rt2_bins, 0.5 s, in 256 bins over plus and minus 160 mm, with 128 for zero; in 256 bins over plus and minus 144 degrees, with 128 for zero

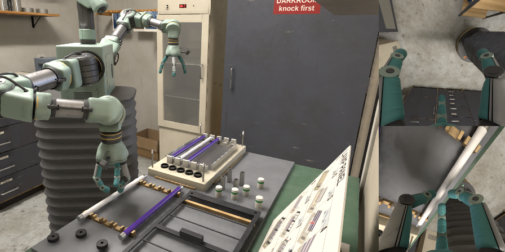R 172 -483 905, 0 0 -100, -82 57 0, 28, tips 0 -22 147, 19 11 146, -19 11 147. L 393 376 1141, 0 0 -100, 0 -100 0, 142, tips 0 82 147, 71 -41 147, -71 -41 147. Base. Camera 309 -1301 1359, 10 95 -30, 99 -10 2

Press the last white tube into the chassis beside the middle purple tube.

0 128 129 117 128 128 128 205 128 128 128 128 128 128 128 128 128 128 128 128 128 128 128 0 128 128 128 128 128 128 128 128 128 128 128 128
